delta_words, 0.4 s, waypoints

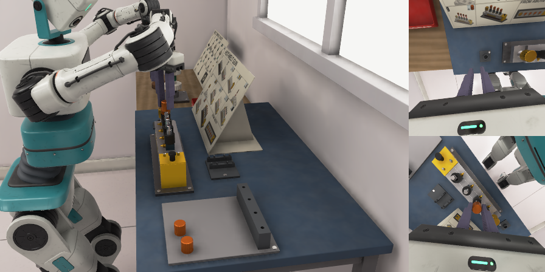R -125 446 1190, 0 100 0, -78 0 63, 27. L -197 448 1488, 0 100 0, 24 0 -97, 21. Base. Camera 627, 0 43 90, 100 1 0

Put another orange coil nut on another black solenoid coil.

R down 6 close 27 L right 0 B500500500
